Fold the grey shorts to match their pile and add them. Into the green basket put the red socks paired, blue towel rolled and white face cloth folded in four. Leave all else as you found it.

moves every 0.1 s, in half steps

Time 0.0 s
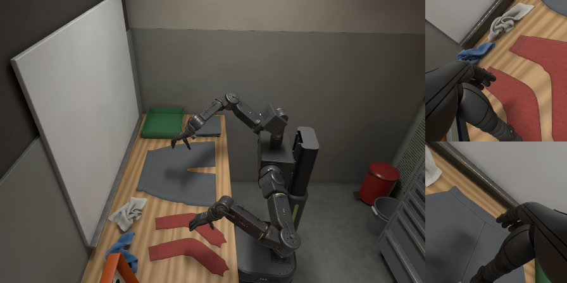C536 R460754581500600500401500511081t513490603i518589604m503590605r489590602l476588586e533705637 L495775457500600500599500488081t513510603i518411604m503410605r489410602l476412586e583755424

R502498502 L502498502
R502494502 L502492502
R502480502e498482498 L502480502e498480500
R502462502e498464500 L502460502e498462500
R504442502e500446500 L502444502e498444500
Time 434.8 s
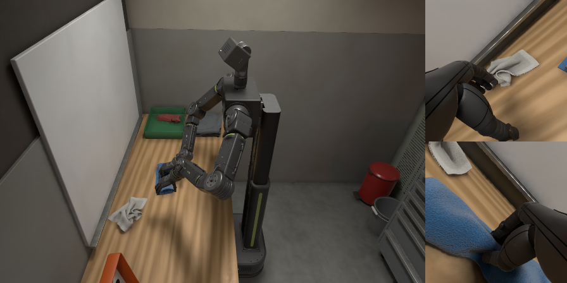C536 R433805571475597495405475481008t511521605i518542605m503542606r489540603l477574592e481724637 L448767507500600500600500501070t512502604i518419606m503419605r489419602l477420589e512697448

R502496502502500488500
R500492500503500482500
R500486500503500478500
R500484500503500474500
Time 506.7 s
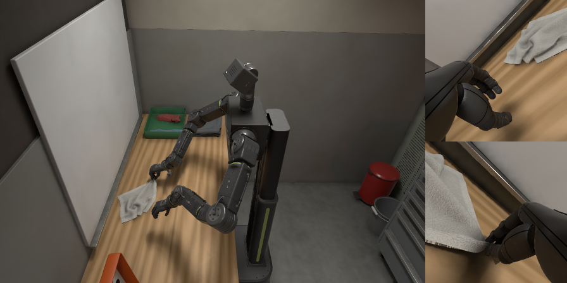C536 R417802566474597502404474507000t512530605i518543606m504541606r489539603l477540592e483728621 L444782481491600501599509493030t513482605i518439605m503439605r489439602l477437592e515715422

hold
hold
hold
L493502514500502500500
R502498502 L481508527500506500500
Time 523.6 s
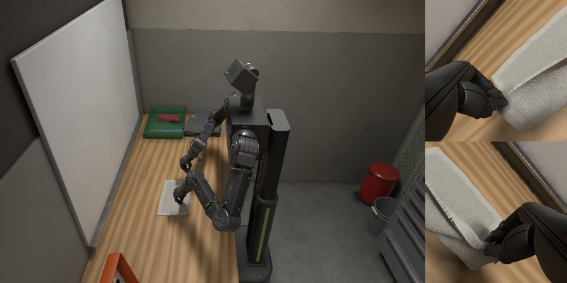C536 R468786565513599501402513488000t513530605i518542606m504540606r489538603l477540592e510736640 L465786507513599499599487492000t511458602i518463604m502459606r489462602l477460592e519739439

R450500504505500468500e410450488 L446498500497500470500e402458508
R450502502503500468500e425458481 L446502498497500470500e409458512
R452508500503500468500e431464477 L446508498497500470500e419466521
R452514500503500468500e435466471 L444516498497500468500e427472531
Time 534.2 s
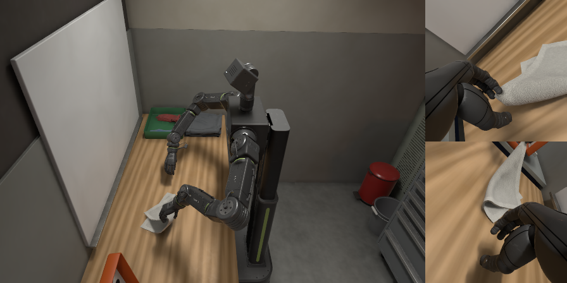C536 R448792571500600495490495401034t512516604i518563605m503562605r489563603l477565592e490712644 L457771468501600500600499501030t513482605i518440606m504439605r489439602l477437592e525698413

R510506500496482502500 L514498493500498502500
L508498496m499500500
hold
Li499499499
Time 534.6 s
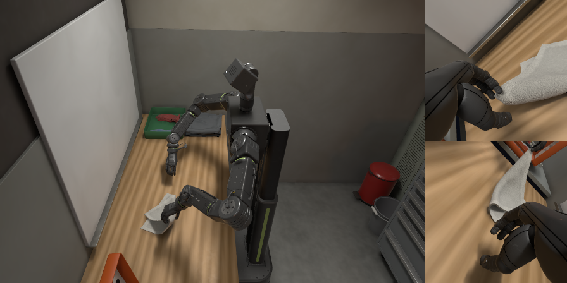C536 R449793571500600493498493400034t512516604i518563605m503562605r489563603l477565592e491713644 L459771466500600500600500502030t513482605i518439605m503439605r489439602l477437592e526697413

Li499500500
hold
hold
Lm501500500
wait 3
L502500502
L502500506 B500502500
L504500512i500500499 B500505500
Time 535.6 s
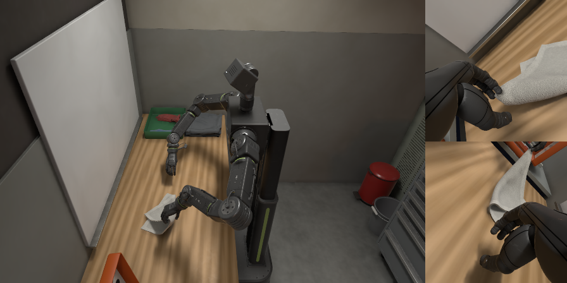C536 R449793571500600493498493400034t512516604i518563605m503562605r489563603l477565592e491713644 L459771467500600500600500502030t513482605i517439606m504439605r489439602l477437592e526697413

L503498518 B500508500
L501498520 B500510500
L501500526 B500512500
L501500530 B500514500
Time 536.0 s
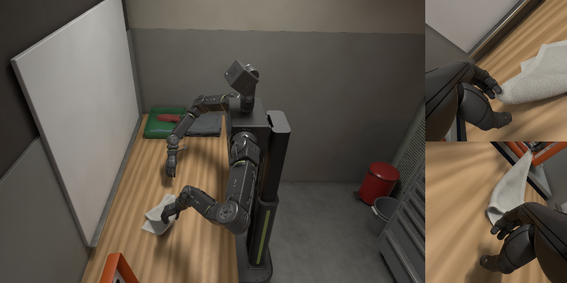C536 R449793566500600493498493400034t512516604i518563605m503562605r489563603l477565592e491713640 L459771466500600500600500502030t513482605i518439605m504439605r489439602l477437592e524699410

L503500536m500501500 B500515500
L502498538i501500501e471520513 B500515501
L502498540 B500515501
L500498540m499500500 B500516500
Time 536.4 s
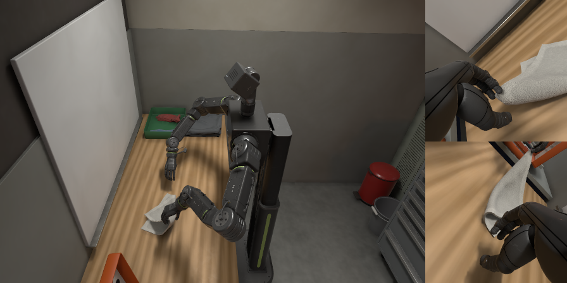C536 R449793560500600493498493400034t512516604i518563605m503562605r489563603l477565592e491713633 L459771466500600500600500502030t513482605i518439606m504440605r489439602l477437592e520702405

L500498538 B500516500
L501498536i499500500 B500515500
L501498534 B500513500
L503498532m501500500 B500511500
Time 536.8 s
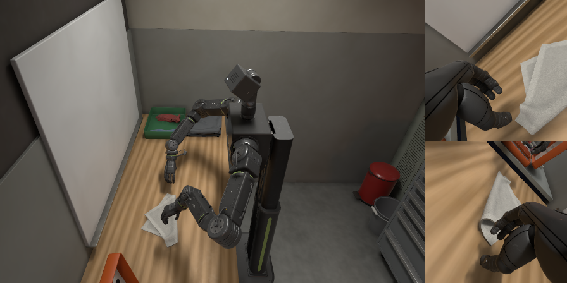C536 R449793554500600493498493400034t512516604i518563605m503562605r489563603l477565592e491713627 L459771466500600500600500502030t513482605i518439606m503440605r489439602l477437592e516706401

L503498526 B500509500
L503498522 B500507500
L501498514 B500505500
hold
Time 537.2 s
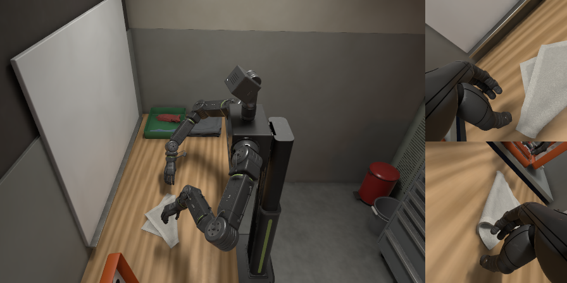C536 R449793551500600493498493400034t512516604i518563605m503562605r489563603l477565592e491713624 L459771466500600500600500502030t513482605i518439606m504439605r489439602l477437592e514709400

hold
L502500502
hold
hold
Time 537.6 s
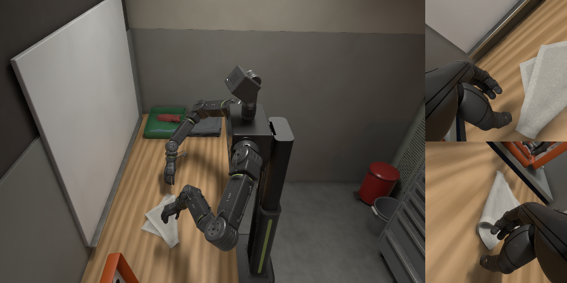C536 R449793551500600493498493400034t512516604i518563605m503562605r489563603l477565592e491713624 L459771467500600500600500502030t513482605i518439606m504439605r489439602l477437592e514709400

hold
R492496488500506500500 Lt500496500i500504500m500503500r500503500l500503500
R481492475502512500500 Lt500494500i500506500m500505500r500505500l500505500
R468488459504520500500 Li500506500m500505500r500505500
R458488446506528498500 Lt500495500i500506500m500505500r500505500l500505500
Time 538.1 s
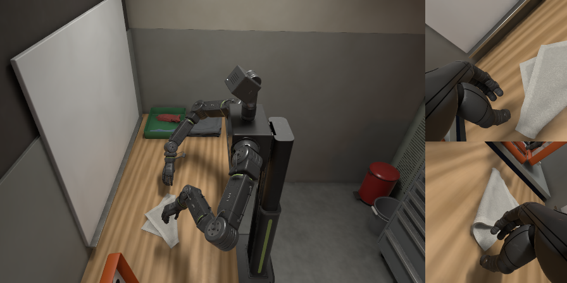C536 R446792548500600494492494400034t512516604i518563605m503562605r489563603l477565592e488713622 L459771467500600500600500502020t513477605i518445606m504444605r489443602l476442592e514709400

R454488436506532498500 Lt500496500i500506500m500505500r500505500l500505500
R455490432504532500500 Lt500495500i500506500m500505500r500505500l501506500
R457492432504532500500 Lt500495500i500507500m500505500r500506500l501506500
R459494432504532500500e452488438 Lt500495500i500507500m500505500r500506500l500506500
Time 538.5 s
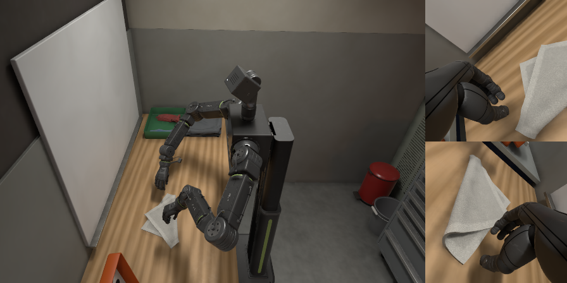C536 R439791537500600497474498403034t512516604i518563605m503562605r489563603l477565592e481712614 L458771466500600500600500502008t513471605i518452606m504450605r489450602l477448592e514709400

R459496432506532500500e457494434 Lt500495500i500507500m500505500r500506500l500505500
R461500432506532498500 Lt500495500m500505500r500506500l500506500
R463502432506530498500 Lt500494500m500505500
R463506432506528496500 Lt501490496i499506498m500503498
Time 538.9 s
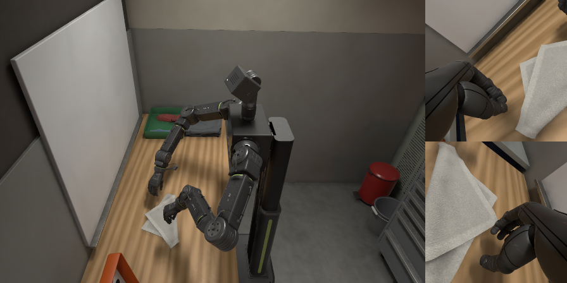C536 R431791526501600501457501410034t512516604i518563605m503562605r489563603l477565592e474712603 L459771466500600500600500502000t513467605i518457605m504456606r489457603l477455592e514709400

R465510431506526496500 Lt503476488i499513494m500506496
R467516431506526496500 Lt503474486i498516493m500507496
R469520429506526496500 Lt503483492i501512495m500504498
R471524431506526498500 Lt502494497i502507497m500501500
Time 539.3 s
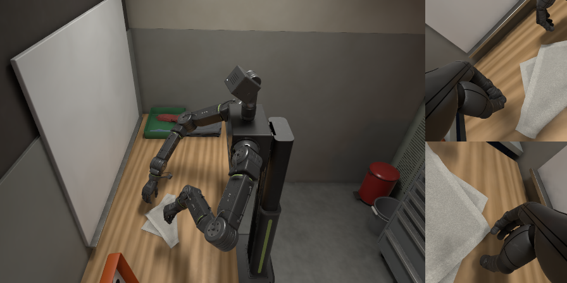C536 R425793514504600504444506417034t512516604i518563605m503562605r489563603l477565592e471715589 L459771466500600500600500502000t512461603i519458606m503458604r489458602l477456592e514709400

R473526435506526498500 Lt501501500i499502499m500499501
R476526441506522498500 Li498500500
R482522451504518498500
R487518463502514498500
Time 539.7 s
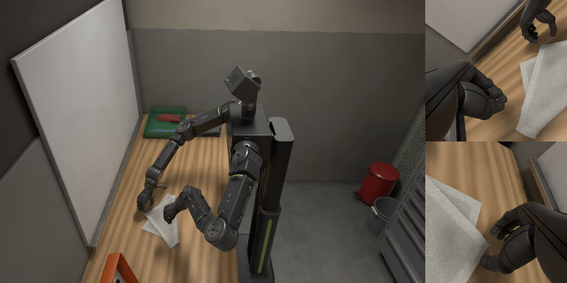C536 R420798503507600507434510426034t512516604i518563605m503562605r489563603l477565592e471719573 L459771466500600500600500502000t511463603i518457606m503457605r489458602l477456592e514709400

R495510480
R498504492 Lm501501499
hold
hold
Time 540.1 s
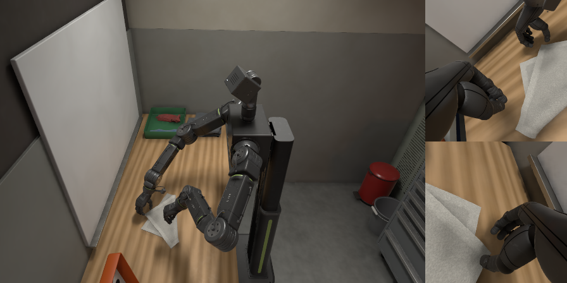C536 R419799500507599507431510428034t512516604i518563605m503562605r489563603l477565592e472720568 L459771466500600500600500502000t511463603i518457606m504457605r489458602l477456592e514709400

Lm500501500
hold
Lt501499499
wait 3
R504498504 L502498504
hold
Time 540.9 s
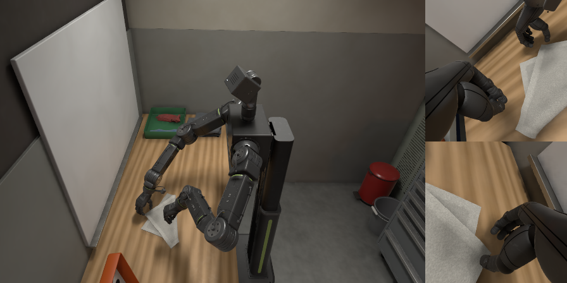C536 R419799500507599507431510428034t512516604i518563605m503562605r489563603l477565592e472720568 L459771466500600500600500502000t511464603i518458605m504457605r489458602l477456592e514709400

hold
hold
hold
R504498502500502500500t500503500i500499500r500498500l500499500 L500506498500494500500t501500500i500499500m500499500r500498500l500498500
Rt501509499i500496500m500499500 L498514494500486498500t500508501i501491502m500492501r500492500l499492501
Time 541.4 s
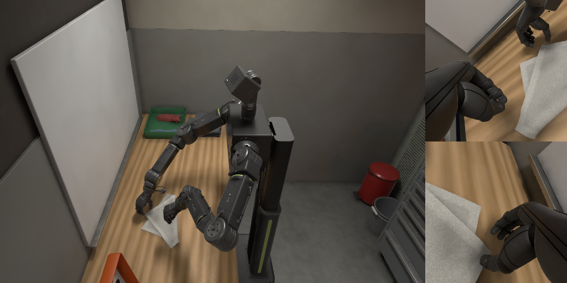C536 R420799500507599507431510428032t513517604i518562605m503562605r489562603l477564592e472720569 L458772466500600500600500503000t511464603i518457606m504457605r489457602l477455592e514709400

R502498502500504500500t500503500i500499500m500500501 L496526490500478496500t500517501i502483501m500485500r500485501l499485500
R502498502500504500500t500498500m500499500 L495534486502470496500t500519501i500482501m500488500r500483500l500485500
R500498500500506500500i500501500m500499500 L493538484502466496500t501513500i499487499m500489500r500489499
R502498500500506500500 L493540482500464496500t501506500i499495499l501494499
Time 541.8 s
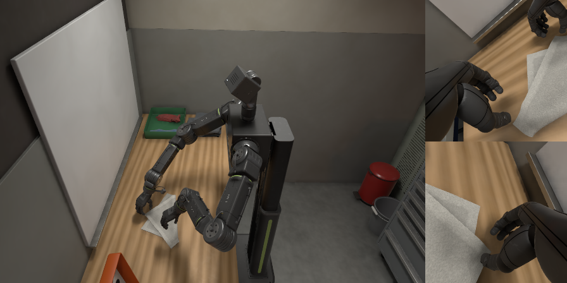C536 R419799500508599507429511430031t513518604i518561605m503561605r489561603l477564592e472720569 L457778464503600502598497520031t512483604i519438606m503441605r489440602l476439592e513712402

R502498500500506500500 L493540482500466496500i499499499r500498500
R502498502 L493540482500466496500
R502498502500504500500 L493540482502466496500t500499501
R502498502500506502500 L493538482502466494500i500501500
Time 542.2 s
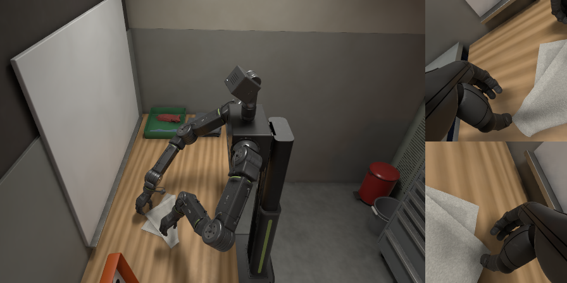C536 R419799500508599507427511432031t513517604i518561605m503561605r489561603l477564592e472720568 L456785460505600503592494539032t512483604i518438606m503439605r489438602l477437591e512717405

R502498502e496494494 L493536484500466496500
R502498502500506500500e496494494 L495534484500470496500
L496526488500476498500
L496520492500482498500
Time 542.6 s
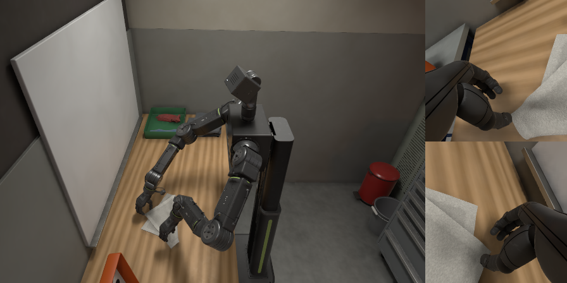C536 R419799500508599507425511435031t513517604i518561605m503561605r489561603l477564592e471720568 L454790457507600505584492554031t512483605i518439606m503439605r489438602l477437591e511720407

L500510496
hold
L502500500500498500500
hold
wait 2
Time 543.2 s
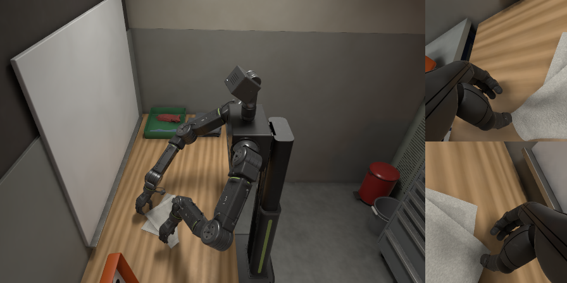C536 R419799500508599507425511435031t513517604i518561605m503561605r489561603l477564592e471719568 L454792457507600505582491557031t512483605i518439606m503439605r489438602l477437591e511721408

R502502502 L502506502
R502508502 L504516504500498500500
R502514502500502502500 L504530504500496498500e494510510
R504520502 L504540504500494498500
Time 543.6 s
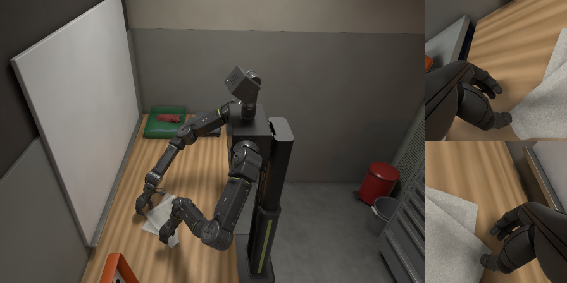C536 R419801500508599507425510435031t513517604i518561605m503561605r489561603l477564592e472720567 L455795457508600505581491558031t512483605i518439606m503439605r489438602l477437591e510723409

R504522502 L504544502500494498500
R504524502500502500500 L504546504500494500500
R502522502 L504544502500494500500
R502520502 L504540504500494500500
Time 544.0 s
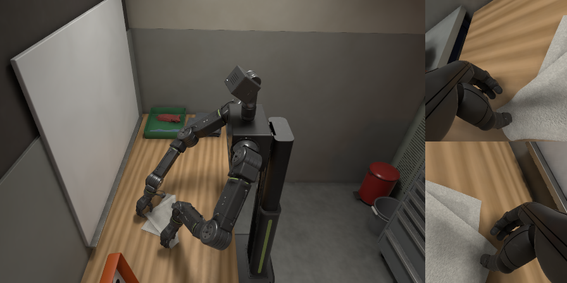C536 R419805500508599507424511436031t513517604i518561605m503561605r489561603l477564592e473722565 L455803457508599506578490561031t512483605i518439606m503439605r489438602l477437591e510726412

R502516502 L504532502
R502510502 L504522502500498500500
L504514502500498500500
hold
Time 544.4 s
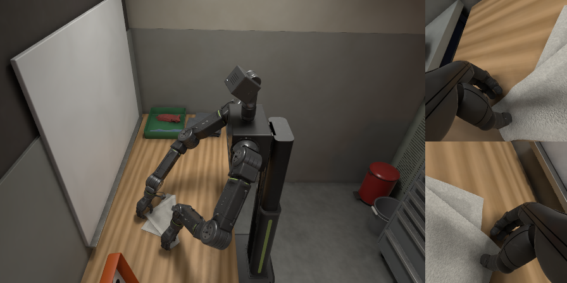C536 R419807500508599507424511436031t513517604i518561605m503561605r489561603l477564592e475724563 L455807457508599506577490562031t512483605i518439606m503439605r489438602l477437591e510728413

L502500502
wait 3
R504500502
L502500502
L502502502
